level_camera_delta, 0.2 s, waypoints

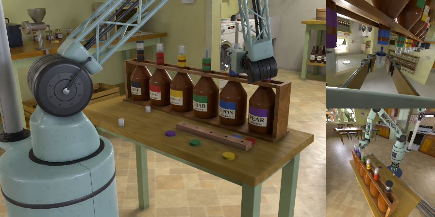R 304 249 1489, -5 0 100, -100 0 -5, 35. Camera 586, -1 32 95, 100 3 0

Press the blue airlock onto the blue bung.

R501514499500500500465
